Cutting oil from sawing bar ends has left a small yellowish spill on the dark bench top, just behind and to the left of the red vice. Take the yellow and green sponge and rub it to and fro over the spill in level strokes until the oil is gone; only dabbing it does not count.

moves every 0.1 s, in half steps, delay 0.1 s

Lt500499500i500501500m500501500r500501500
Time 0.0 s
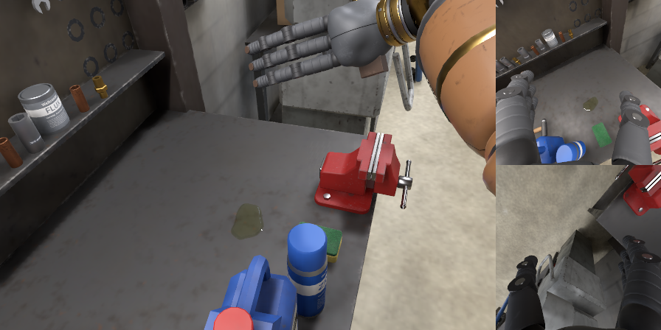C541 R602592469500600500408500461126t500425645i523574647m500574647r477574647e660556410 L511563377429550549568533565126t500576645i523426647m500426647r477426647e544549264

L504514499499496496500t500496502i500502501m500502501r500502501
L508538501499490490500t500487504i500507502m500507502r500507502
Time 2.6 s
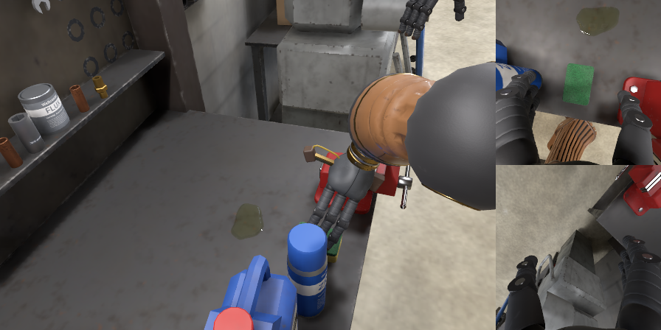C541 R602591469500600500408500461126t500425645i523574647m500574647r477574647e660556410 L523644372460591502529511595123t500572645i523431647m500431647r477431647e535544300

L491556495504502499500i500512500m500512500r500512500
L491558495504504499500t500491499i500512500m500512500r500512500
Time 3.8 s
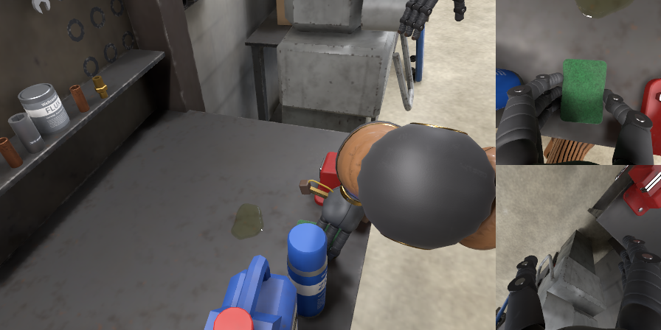C541 R602592469500600500408500461126t500425645i523574647m500574647r477574647e660556410 L521661371460592506532508595058t500544645i523469647m500468647r477468647e529555302

Lt500488500
L500500500t500498499
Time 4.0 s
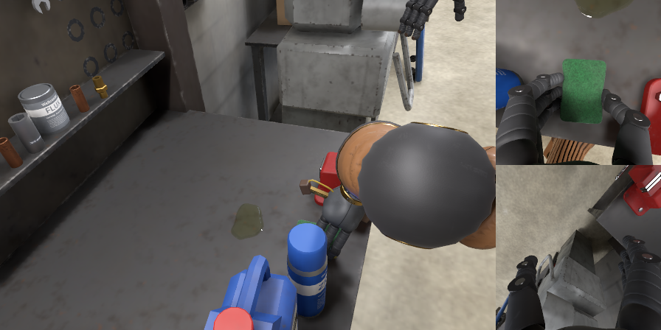C541 R602592469500600500408500461126t500425645i523574647m500574647r477574647e660556410 L521661371460592505532508595054t500540646i523470647m500469647r477469647e529555302

Lt500494498i500505499m500506499r500506499
L498498500t500490498i500508499m500508499r500509499
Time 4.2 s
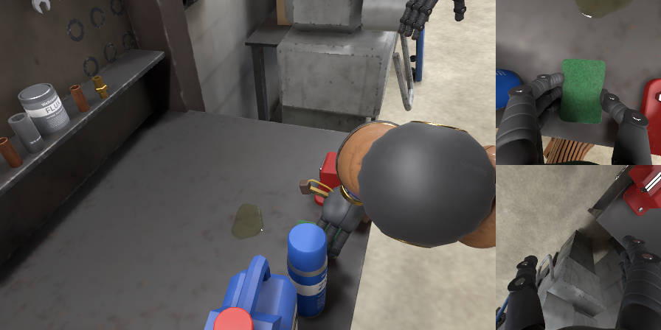C541 R602592469500600500408500461126t500425645i523574647m500574647r477574647e660556410 L521661371460592505532508595052t500540645i523470647m500470647r477469647e529554303

L491482507t500488498m500508499
L480468519500502500500i500507499m500507499r500507499
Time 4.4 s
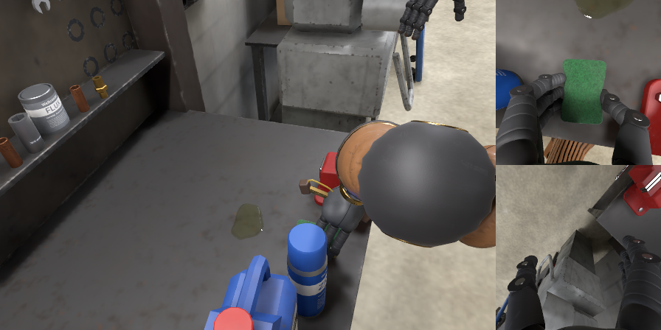C541 R602592469500600500408500461126t500425645i523574647m500574647r477574647e660556410 L521661372460592505532508595047t500537645i523473646m500472647r477472647e529554303

L464462533500506500500t500489499i500506499m500507499r500507499
L449462545502510502500i500506499m500507499r500507499
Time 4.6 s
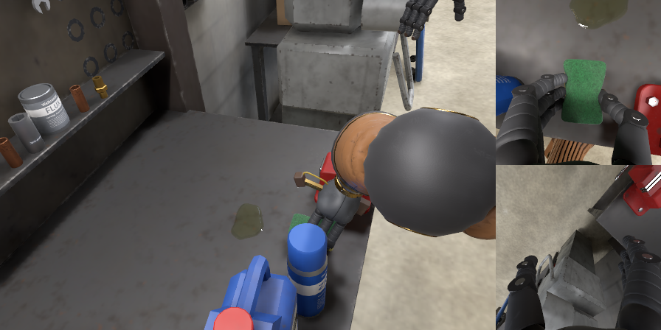C541 R602592469500600500408500461126t500425645i523574647m500574647r477574647e660556410 L518657374460592506533508594043t500535644i523476646m500474646r477474647e530552303

L437470557502512502500
L428482564502514502500t500494499
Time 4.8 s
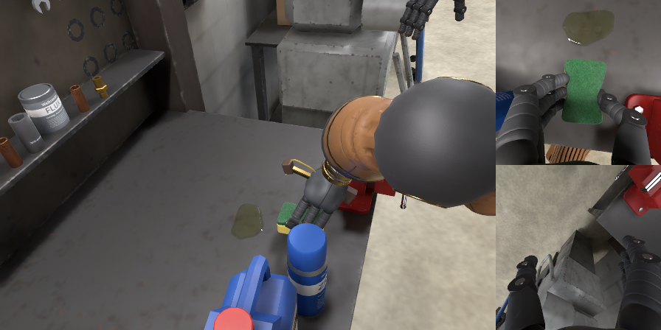C541 R602592469500600500408500461126t500425645i523574647m500574647r477574647e660556410 L512653380460591508537508593040t500533645i523477646m500476646r477475647e532548306

L426494566502514502500t500495499i500503500m500504499
L428504566504514501500t500497500i500502500m500503500r500504500
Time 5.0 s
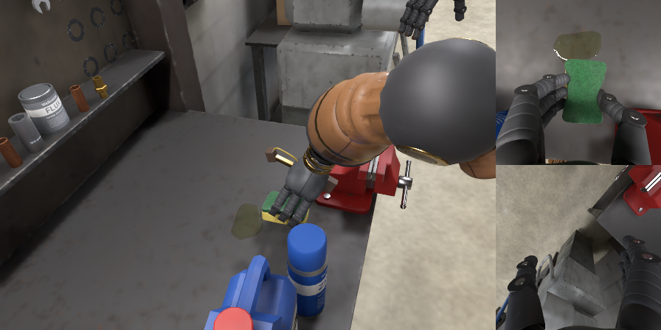C541 R602592469500600500408500461126t500425645i523574647m500574647r477574647e660556410 L504651387460591511541508591039t500533645i523478646m500477646r477476647e535544314

L435514559504512501500t500497500i500501500m500502500r500503500
L444524550502510502500t500498500
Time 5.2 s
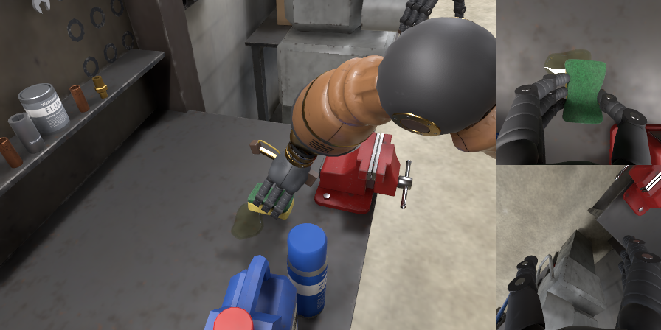C541 R602592469500600500408500461126t500425645i523574647m500574647r477574647e660556410 L495653396460591514546507588041t500535645i523478646m500476647r477476647e537543326

L455530538502508502500i500501500r500503499
L467532528502508502500t500497499i500501500
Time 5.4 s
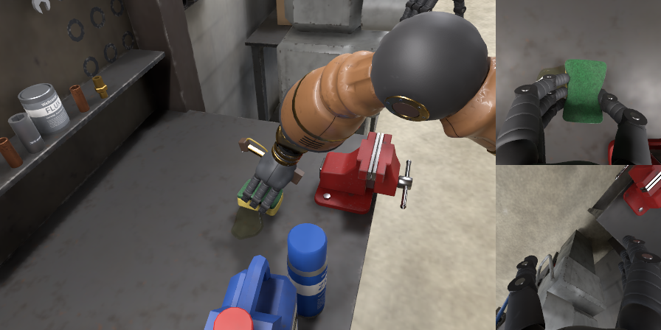C541 R602592469500600500408500461126t500425645i523574647m500574647r477574647e660556410 L491655400460591515549507587042t500536645i523478646m500476647r477476647e538544330

L478528519m500502500
L487522512
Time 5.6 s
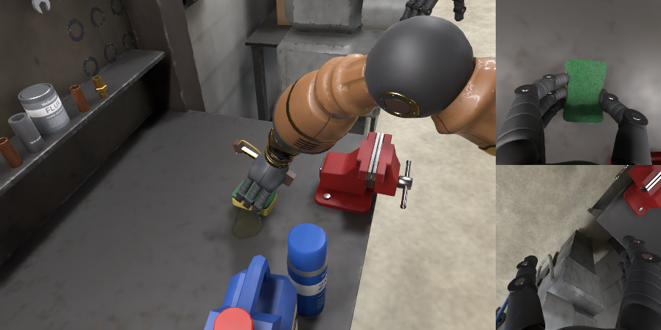C541 R602592469500600500408500461126t500425645i523574647m500574647r477574647e660556410 L487659403461590517551506586043t500537645i523477647m500476647r477476647e538547335

L495512505t500496500i500501500r500502500
hold
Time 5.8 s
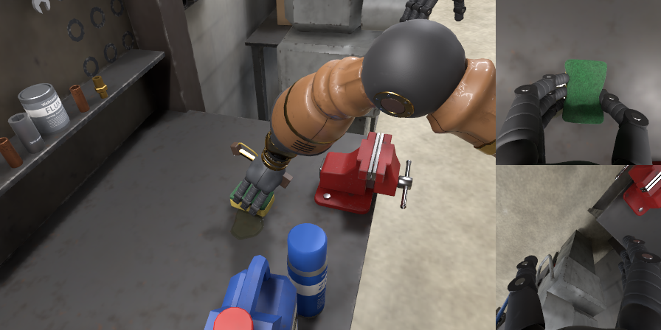C541 R602592469500600500408500461126t500425645i523574647m500574647r477574647e660556410 L486661404461590517551506586044t500537645i523477647m500476647r477476647e538549338

hold
Lr500503499
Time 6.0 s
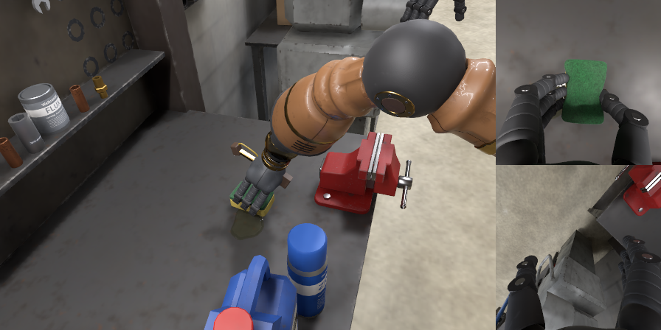C541 R602592469500600500408500461126t500425645i523574647m500574647r477574647e660556410 L486661404460590517551506586045t500538645i523477647m500475647r477475647e538549339

L499502496t500494499m500503499
L495506480500494500500t500493499i500503499r500504499
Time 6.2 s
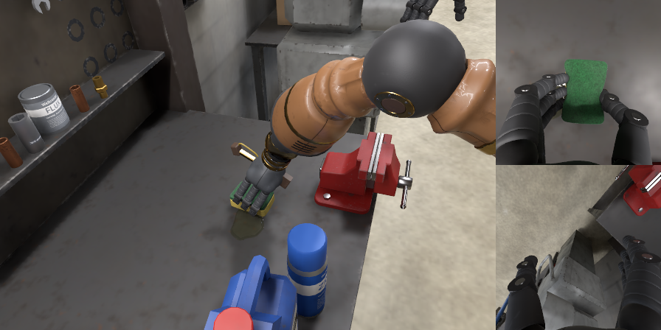C541 R602592469500600500408500461126t500425645i523574647m500574647r477574647e660556410 L486661404460590517551506586045t500538646i523477647m500475647r477475647e538549339

L491508463500486500500t500492499m500504499r500504499
L482508440500478500500
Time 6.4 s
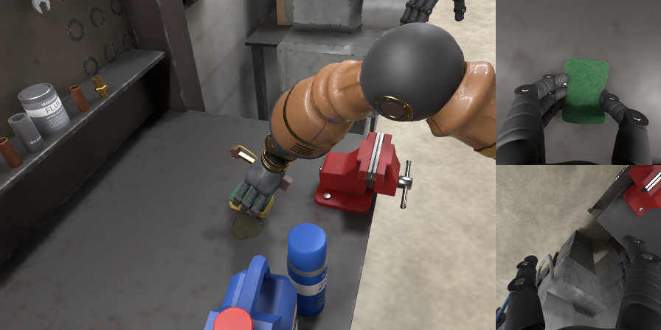C541 R602592469500600500408500461126t500425645i523574647m500574647r477574647e660556410 L486662401460590516548506587044t500538645i523477647m500476647r477476647e537550337

L474506423500472500500t500493499
L471504417500470500500
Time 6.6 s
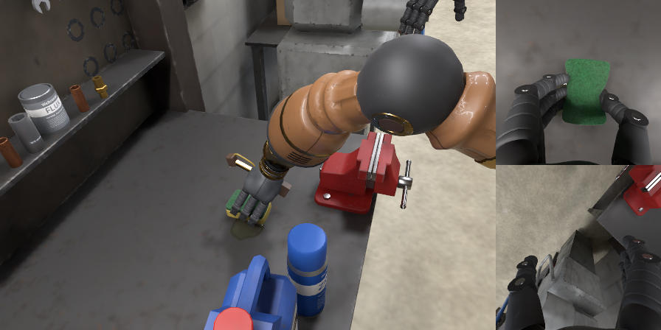C541 R602592469500600500408500461126t500425645i523574647m500574647r477574647e660556410 L483662395458590512540506591043t500538645i523477647m500477647r477477647e535550332

L471504421500472500500m500502500
L476504437500476500500t500495500i500501500r500502500
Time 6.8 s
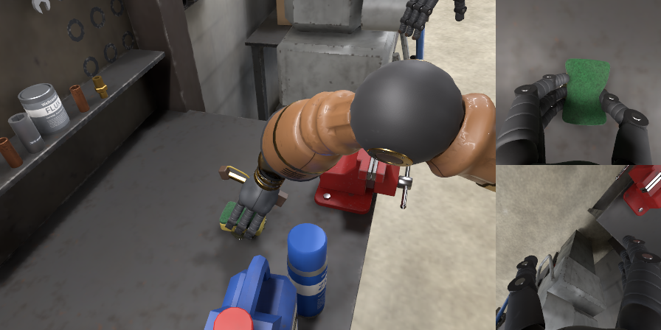C541 R602592469500600500408500461126t500425645i523574647m500574647r477574647e660556410 L479662384457590508528505596043t500537645i523477647m500477647r477477647e530554320

L484504458498484500500
L497502490498496500500
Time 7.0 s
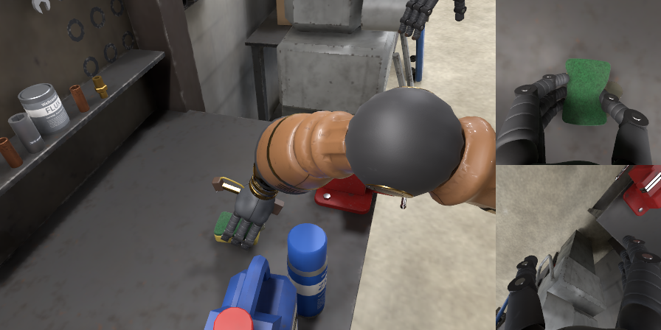C541 R602592468500600500408500461126t500425645i523574647m500574647r477574647e660556410 L478662379457590505522505597044t500538645i523477647m500476647r477477647e529556315

L509502523498508500500
L519504552498520500500t500493499
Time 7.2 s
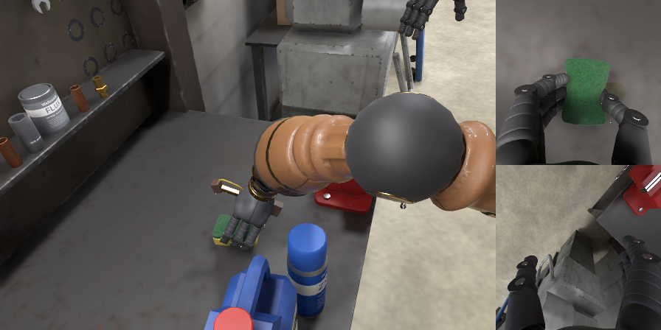C541 R602591468500600500408500461126t500425645i523574647m500574647r477574647e660556410 L478662380457590505523505597044t500538646i523477647m500476647r477476647e529556315

L528504571500526500500t500494499m500503499
L531502581500530500500t500495499
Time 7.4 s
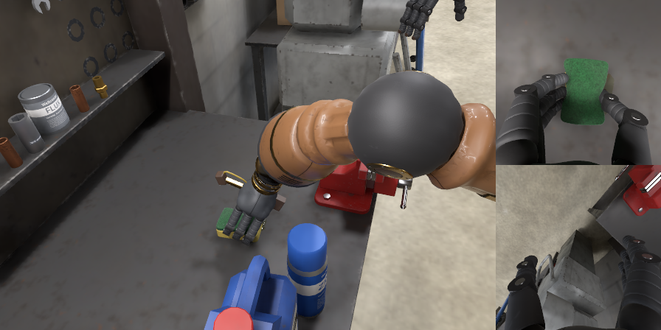C541 R602591468500600500408500461126t500425645i523574647m500574647r477574647e660556410 L480662386457590508531506595044t500537645i523476647m500475647r477475647e530553321

L531502579500530500500m500503499
L526502563500524500500r500503499
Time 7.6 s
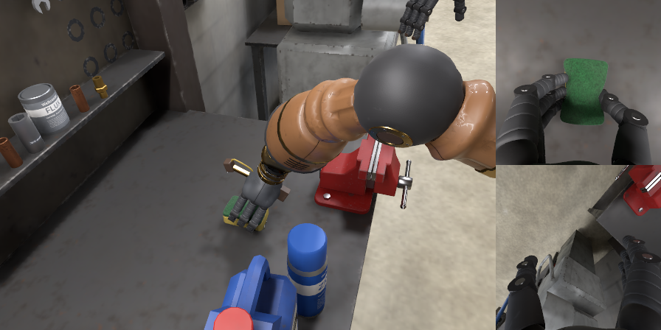C541 R602592469500600500408500461126t500425645i523574647m500574647r477574647e660556410 L484662395458590513541507591044t500537645i523476647m500475647r477475647e533551329

L521504540502516498500
L509504505502504498500
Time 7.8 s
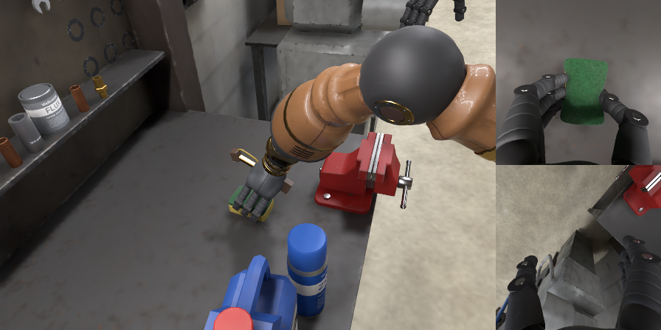C541 R602592469500600500408500461126t500425645i523574647m500574647r477574647e660556410 L487662402460590516549507587044t500537645i523476647m500475647r477475647e537549337

L496502472502492500500
L486504443500480500500t500494499i500503499m500504499
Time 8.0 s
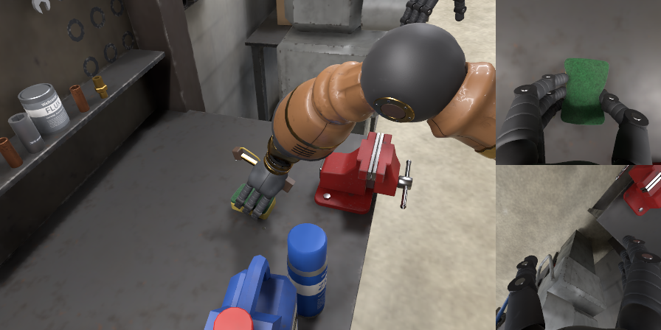C541 R602592469500600500408500461126t500425645i523574647m500574647r477574647e660556410 L487662401460590516548506587045t500538645i523476647m500475647r477475647e537549337

L480504422500472500500t500492499i500504499m500505499r500504499
L477502414500470500500t500490499i500505499r500505499
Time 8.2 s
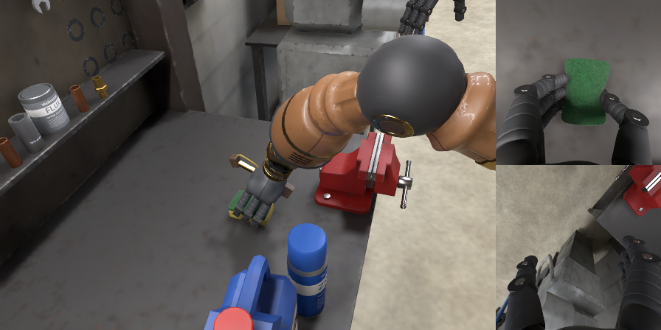C541 R602592469500600500408500461126t500425645i523574647m500574647r477574647e660556410 L485662392458590511538506592044t500538645i523477647m500476647r477476646e533551327

L475502419500470498500m500505499
L481504434500476498500i500503499m500504499
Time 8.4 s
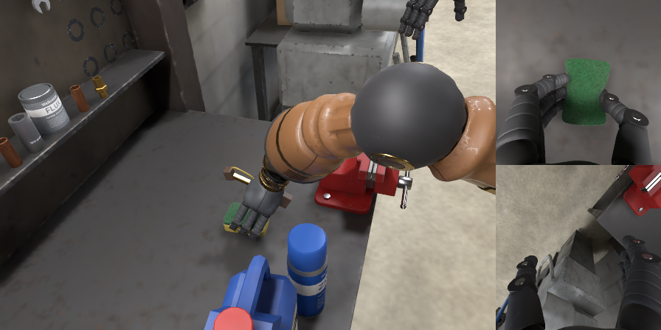C541 R602592469500600500408500461126t500425645i523574647m500574647r477574647e660556410 L482662383458590507528505596042t500537645i523478646m500477647r477477646e530554318

L490502457498484500500t500493499m500503500r500503500
L503502490498496500500t500494499i500501500m500502500r500502500
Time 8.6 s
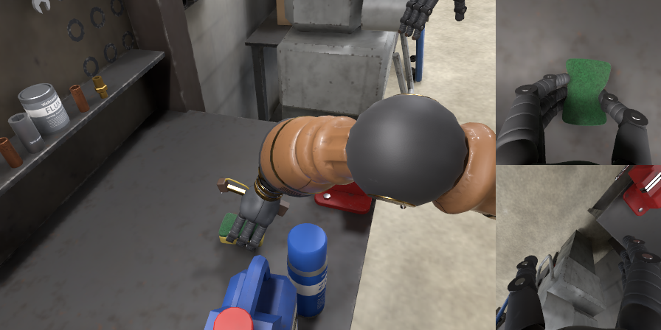C541 R602592468500600500408500461126t500425645i523574647m500574647r477574647e660556410 L481662378458590505523505597041t500536645i523478646m500477646r477478646e529555314

L515502520498508500500t500495499r500501500
L525502549498520500500t500496500i500501500m500502500
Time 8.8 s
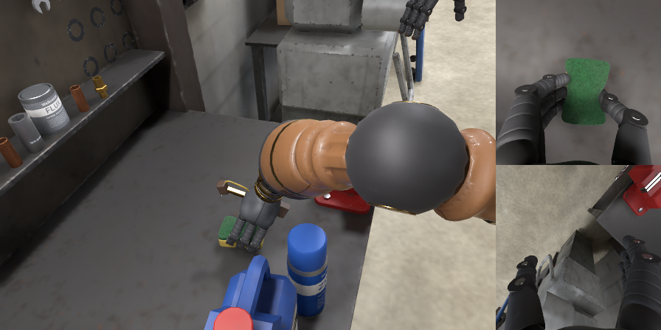C541 R602591468500600500408500461126t500425645i523574647m500574647r477574647e660556411 L482662380457590505524506597042t500536645i523477647m500476647r477476647e529555314

L531504570500528500500i500501500
L533504580500530500500t500497500
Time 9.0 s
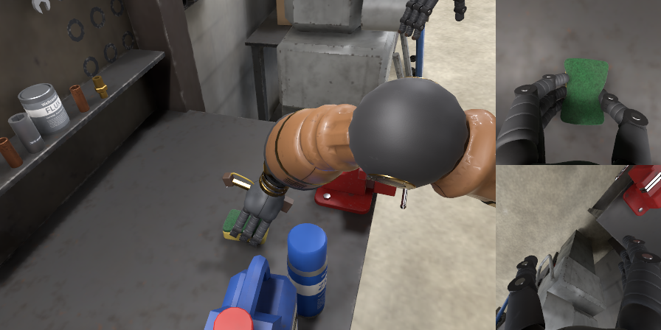C541 R602591468500600500408500461126t500425645i523574647m500574647r477574647e660556411 L484662385458590508531506595043t500536645i523477647m500476647r477475647e530553318

L531502579500528500500m500502499
L522502564502524500500
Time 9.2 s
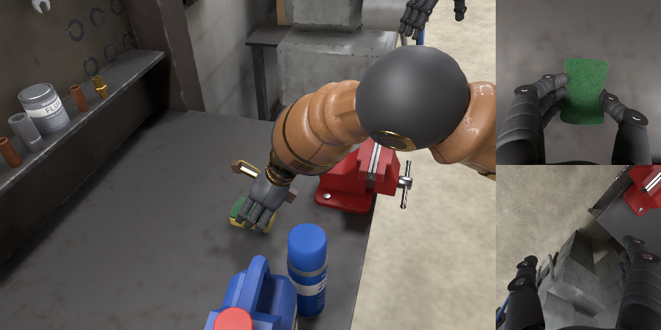C541 R602592469500600500408500461126t500425645i523574647m500574647r477574647e660556410 L489662395459590513543507590044t500537645i523476647m500475647r477475647e535549331

L514504543502516500500
L503504508500504498500
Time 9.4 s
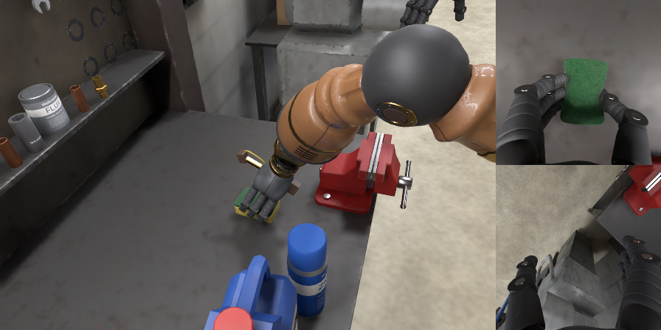C541 R602592469500600500408500461126t500425645i523574647m500574647r477574647e660556410 L490662400459590516548507587045t500537645i523476647m500475647r477475647e536549334

L491502475500492498500
L481502446502480500500t500494499i500503499m500504499
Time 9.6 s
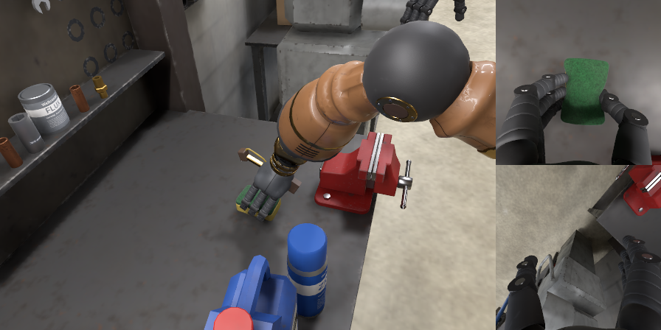C541 R602592469500600500408500461126t500425645i523574647m500574647r477574647e660555410 L489662398460590515547507588045t500538645i523476647m500475647r477476647e536549333

L474504427502474500500t500492499i500504499m500505499r500504499
L471504417500470500500t500490498
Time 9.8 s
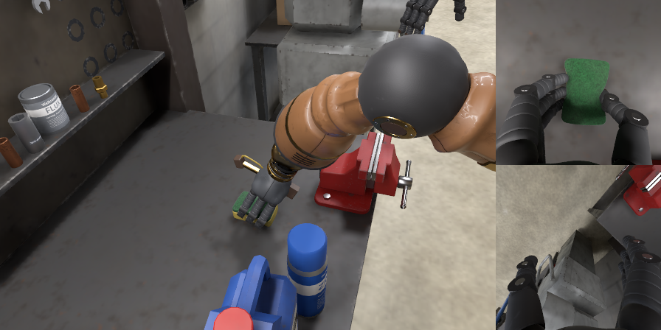C541 R602592469500600500408500461126t500425645i523574647m500574647r477574647e660555410 L488662393459590513540506591045t500538645i523476647m500476647r477476647e535549330

L471502419500470500500i500504499r500504499
L477502436498476500500t500492499
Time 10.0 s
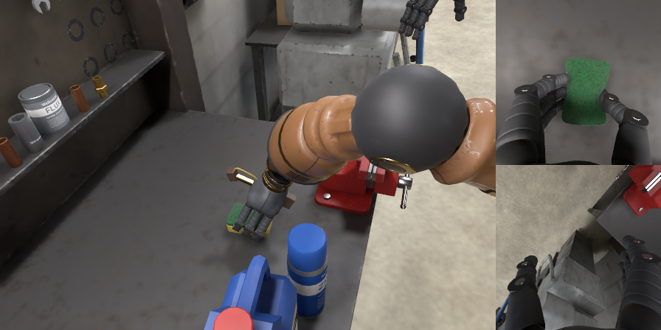C541 R602592469500600500408500461126t500425645i523574647m500574647r477574647e660556410 L484662384458590508530505595043t500537645i523477647m500477647r477477646e531552321

L486500455498484500500i500502500r500503500
L506480481t500495500m500502500r500502500
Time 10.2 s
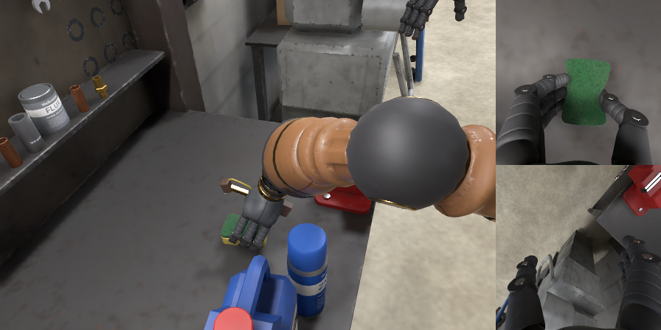C541 R602591468500600500408500461126t500425645i523574647m500574647r477574647e660556410 L482662378457590505523506597042t500536645i523478646m500477646r477477646e529555313

L528458500498502500500i500501500
L556448515498508502500t500496500
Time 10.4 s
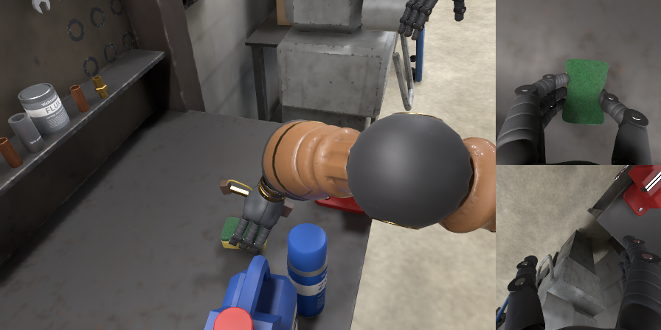C541 R601592469500600500408500461126t500425645i523574647m500574647r477574647e660556411 L484658377457590504522506597043t500537645i523477647m500476647r477476647e529555307

L580450524498510502500r500502499
L588460527498510502500
